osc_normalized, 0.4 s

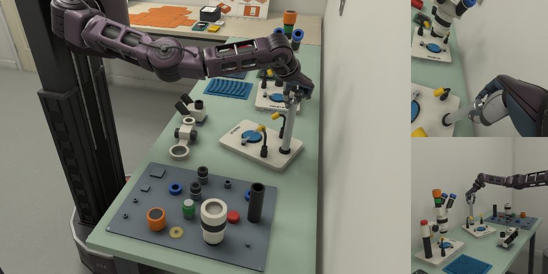R 684 -76 189, 0 0 -100, 70 71 0, 12, tips 13 21 105, 14 54 106, 5 37 59, -8 34 53, -18 34 48. Base. Camera 672 -918 651, -23 78 -59, 96 28 0

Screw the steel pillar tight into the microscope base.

[0.000, -0.001, -0.003, 0.000, 0.000, 0.000, 0.61, -0.066, -0.007, -0.001, 0.055, 0.013, 0.000, 0.000, 0.000, 0.000, 0.000, 0.000, 0.000, 0.000, 0.000, 0.000, 0.000, 0.000, 0.000]
